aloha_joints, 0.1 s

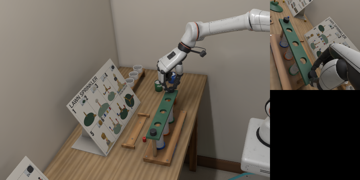R joints 17 -1 113 22 61 -93, 560 -22 179, 0 -1 -100, 77 64 0, 9, tips 15 45 177, 27 86 179, 10 64 99, -14 59 89, -31 58 80. Torso joints 431. Base. Camera 147 1163 1046, 38 -73 -57, -91 -40 -9
[0.291, -0.023, 1.972, 0.390, 1.072, -1.623, 0.07, 0.015, 0.045, 0.177, 0.027, 0.086, 0.179, 0.010, 0.064, 0.099, -0.014, 0.059, 0.089, -0.031, 0.058, 0.080, 0.431, 0.000, 0.000, 0.000]

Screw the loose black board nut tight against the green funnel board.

[0.291, -0.024, 1.973, 0.390, 1.072, -1.622, 0.00, 0.026, 0.060, 0.173, 0.024, 0.073, 0.174, 0.010, 0.064, 0.098, -0.014, 0.059, 0.089, -0.030, 0.058, 0.079, 0.431, 0.000, 0.000, 0.000]
